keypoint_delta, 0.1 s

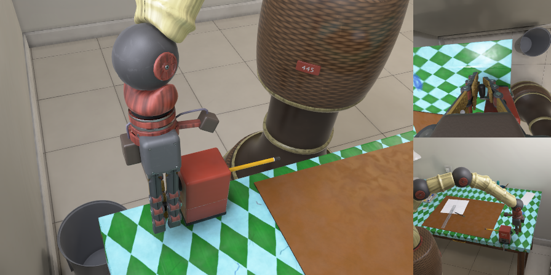R -46 552 378, 6 99 -16, -34 17 92, 19. Camera 622, 3 70 71, 100 -4 0

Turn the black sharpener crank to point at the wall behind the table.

R500500500503499490496503510
